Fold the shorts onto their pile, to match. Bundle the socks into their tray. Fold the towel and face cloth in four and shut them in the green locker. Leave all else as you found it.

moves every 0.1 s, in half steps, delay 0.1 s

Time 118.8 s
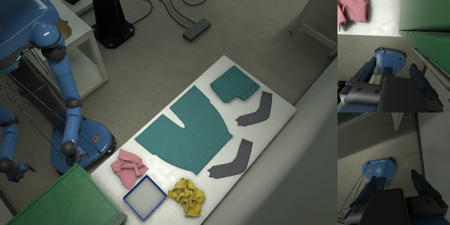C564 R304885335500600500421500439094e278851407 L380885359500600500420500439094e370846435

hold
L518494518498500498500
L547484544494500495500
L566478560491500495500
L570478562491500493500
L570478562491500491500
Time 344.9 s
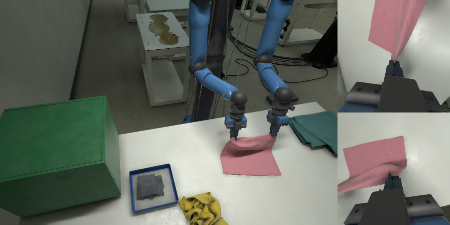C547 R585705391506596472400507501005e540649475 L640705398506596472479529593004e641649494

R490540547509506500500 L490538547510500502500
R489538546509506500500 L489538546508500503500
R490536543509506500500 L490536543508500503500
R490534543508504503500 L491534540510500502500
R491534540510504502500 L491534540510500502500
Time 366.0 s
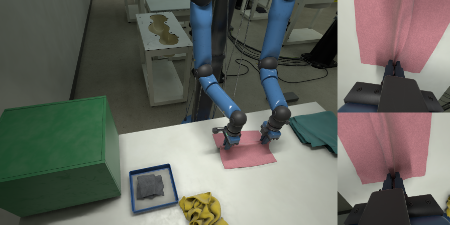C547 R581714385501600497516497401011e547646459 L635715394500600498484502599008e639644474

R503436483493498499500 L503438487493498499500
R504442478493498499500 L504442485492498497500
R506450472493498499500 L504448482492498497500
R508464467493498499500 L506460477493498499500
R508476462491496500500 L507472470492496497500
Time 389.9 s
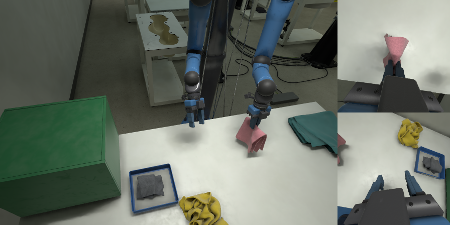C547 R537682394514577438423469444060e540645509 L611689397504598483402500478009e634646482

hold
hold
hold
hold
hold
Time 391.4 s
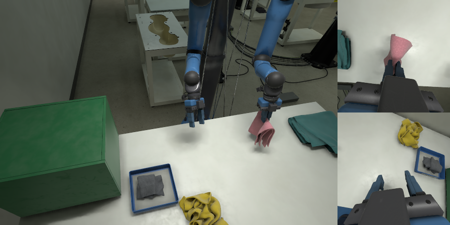C547 R537682394514577438423469444060e540645509 L633683407513597479401515504009e639649494

L575478534498528483500
L578478535498528483500
L580476536497528481500
L581474538497530481500
L581474538499530480500
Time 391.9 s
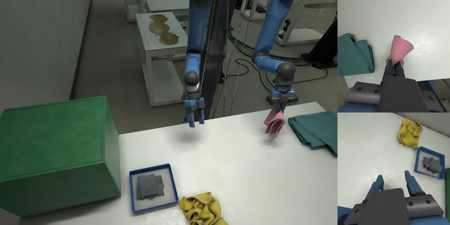C547 R537682394514577438423469444060e540645509 L652677415521594472408528527009e641649508

L581474538499530480500
L580474536497530481500
L578476535497528481500
L574476532497526481500
L571478530498526483500
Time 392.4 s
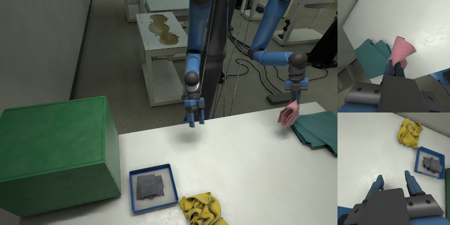C547 R537682394514577438423469444060e540645509 L676669427528589463427545551009e637648518

L565480528499524485500
L561480528499522485500
L557480525497522486500
L555482524498520487500
L550484524498518487500
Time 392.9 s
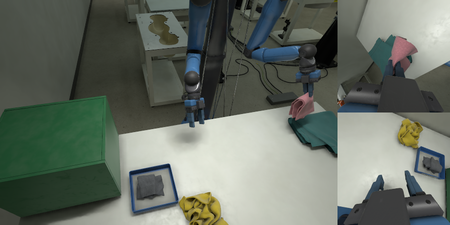C547 R537682394514577438423469444060e540645509 L692664433530585456444553563009e632648518

L544486521499516489500
L526490512501510493500
L508496503500504496500
R500500500
L500500500
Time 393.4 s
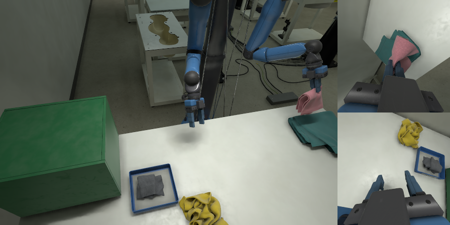C547 R537682394514577438423469444060e540645509 L699662437531582452454557568009e631648517

hold
hold
B498498500
B493494500
B488489500
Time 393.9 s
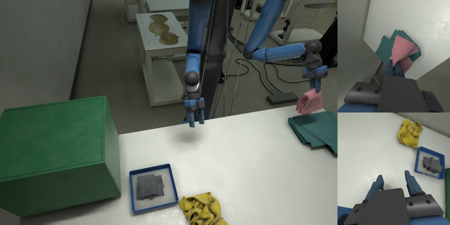C547 R537682394514577438423469444060e539645510 L699662437531582453453557568009e629648518

B484485500
B479482500
B475478500
B472475500
B469472500
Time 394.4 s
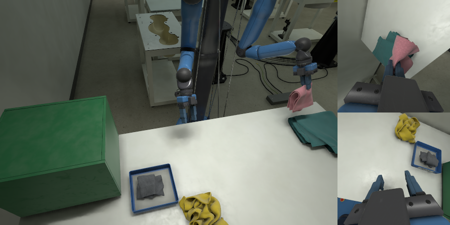C547 R524682403514577438423469444060e525645519 L686662446531582452453557568009e616648527

B466470500
B464468501
B463467501
B462466500
B461466500
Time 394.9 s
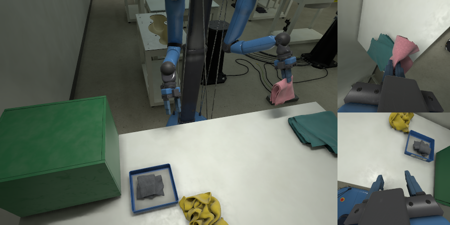C547 R503682418514577438423469444060e504645535 L665662462531582452453557568009e594648543

B461466500
B463467500
B465469500
B467471500
B469473500
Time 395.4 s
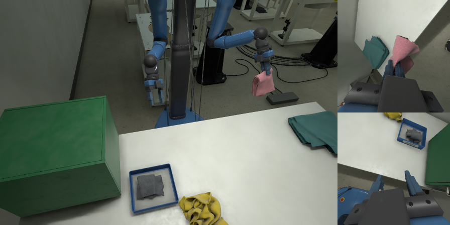C547 R479682436514577438423469444060e482645551 L641662479531582452453557568009e572648559

B472475500
B476479500
B480482501
B484486501
B489490500
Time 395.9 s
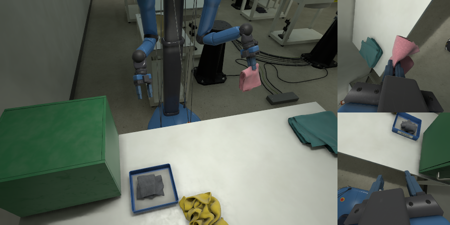C547 R465682446515577438423469444060e468645561 L627662490531582452453557568009e558648569

B494495499
B498498500
B500496500
B500491500
B500485500
